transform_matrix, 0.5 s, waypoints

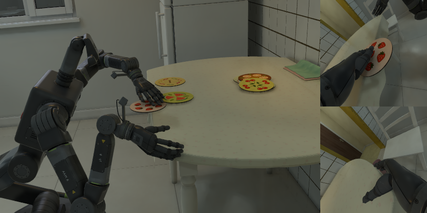R 578 -337 800, 92 32 -24, 27 -93 -23, 96, tips 15 -12 123, 21 106 124, 4 106 125, -13 107 122, -28 104 102. L 495 161 737, 12 -13 -98, -49 86 -17, 29, tips 56 -104 74, 26 -141 100, 5 -153 102, -18 -145 97, -40 -123 85. Camera 503 -1451 1333, 3 94 -35, 100 -6 -8
right matrix: 0.295 0.273 0.916 0.578 -0.144 -0.935 0.325 -0.337 0.945 -0.228 -0.236 0.800; gripper: 0.096; thumb: 0.015 -0.012 0.123; index: 0.021 0.106 0.124; middle: 0.004 0.106 0.125; ring: -0.013 0.107 0.122; little: -0.028 0.104 0.102
left matrix: -0.866 -0.487 0.115 0.495 -0.499 0.857 -0.131 0.161 -0.035 -0.171 -0.985 0.737; gripper: 0.029; thumb: 0.056 -0.104 0.074; index: 0.026 -0.141 0.100; middle: 0.005 -0.153 0.102; ring: -0.018 -0.145 0.097; little: -0.040 -0.123 0.085

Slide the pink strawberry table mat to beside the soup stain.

right matrix: 0.283 0.275 0.919 0.578 -0.146 -0.935 0.325 -0.337 0.948 -0.226 -0.225 0.800
left matrix: -0.865 -0.484 0.132 0.503 -0.499 0.858 -0.124 0.147 -0.053 -0.173 -0.983 0.719; gripper: 0.017; index: 0.027 -0.142 0.099; middle: 0.004 -0.153 0.103; ring: -0.018 -0.145 0.098
